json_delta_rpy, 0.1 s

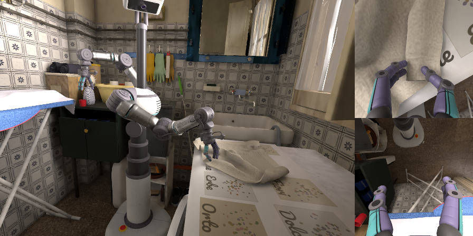R 271 53 244, 0 0 -100, 0 100 0, 83, tips 0 -50 96, 8 49 97, -8 49 97. L -412 272 21, -27 14 -95, 63 78 -7, 21, tips 0 17 96, 8 -15 97, -8 -16 97. Camera -350 893 316, 13 -96 -23, -99 -15 5

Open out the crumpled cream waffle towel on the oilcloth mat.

{"left": {"position": {"x": 0.8, "y": 0.8, "z": 1.0}, "rotation": {"roll": -1.4, "pitch": 0.3, "yaw": 0.0}, "grip": 0.03, "thumb": {"thumb_x": 0.0, "thumb_y": -1.0, "thumb_z": 0.0}, "index": {"index_x": 0.0, "index_y": 1.2, "index_z": 0.0}, "middle": {"middle_x": 0.0, "middle_y": 1.7, "middle_z": 0.1}}}
